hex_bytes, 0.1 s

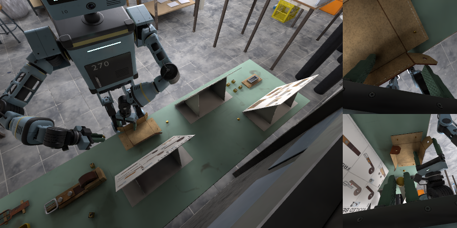R -328 781 364, 55 76 34, -61 9 79, 17. L -261 977 536, -8 97 -21, -99 -5 16, 92. Base. Camera 1795, 3 83 55, 100 -3 0

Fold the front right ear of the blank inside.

800800800800800800FFB7FC8008238027F67F2288800800800
